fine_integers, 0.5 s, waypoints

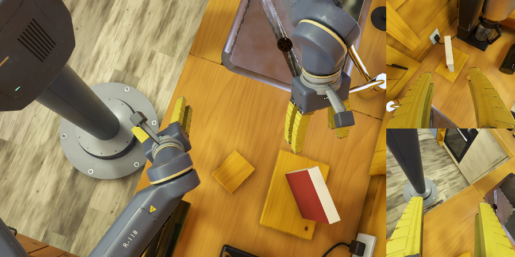R 386 80 160, -50 43 -75, 40 89 24, 105. L 694 216 295, 49 -35 -80, -58 -81 0, 76. Camera 545 -32 1002, -9 16 -98, 81 58 2
38568,8002,15980,-4106,-24471,-4782,10515,69423,21617,29533,26738,-8640,8993,7571

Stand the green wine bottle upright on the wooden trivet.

50155,-8473,12267,-11899,-22957,-4976,10504,69421,21597,29538,26746,-8644,8980,7495
